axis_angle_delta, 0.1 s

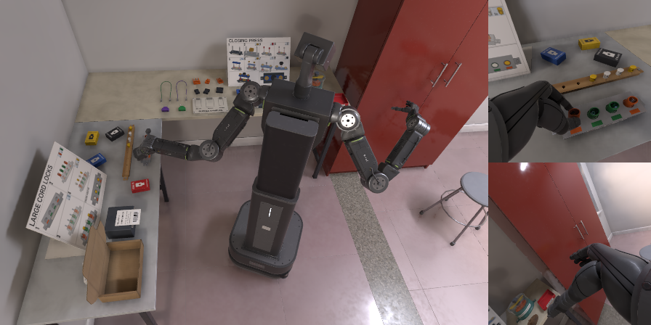R 345 -460 367, 66 67 -32, 71 -70 1, 81, tips 13 -10 103, 18 89 104, 3 90 105, -11 90 102, -24 88 86. L -125 705 53, 58 8 -81, 49 -83 27, 3, tips 14 -27 104, 13 -48 106, 5 -37 57, -9 -35 51, -18 -34 46. Base. Camera -1031 -50 1309, 63 15 -77, 30 -95 6

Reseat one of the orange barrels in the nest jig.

right position: 0.0 0.0 0.0; rotation: -0.36 0.81 0.46 0.1
left position: 0.1 0.0 -0.3; rotation: 0.72 0.69 -0.04 11.2; gripper: 0.0; thumb: 0.0 -0.6 -0.2; index: 0.0 0.5 -0.2; middle: 0.0 0.0 0.0; ring: 0.0 0.0 0.0; little: 0.0 0.0 0.0
